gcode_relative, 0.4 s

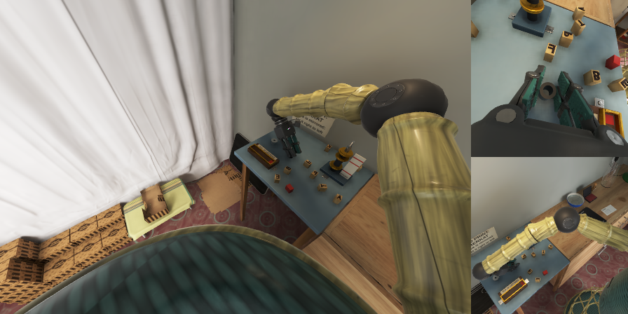R 710 200 39, -15 -69 -71, -98 20 0, 27. Camera 110 53 597, 51 45 -74, 66 -75 0

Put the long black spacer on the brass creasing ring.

G91 G1 X0.2 Y-1.2 Z14.8 A0.0 B0.0 C0.0 S17.0
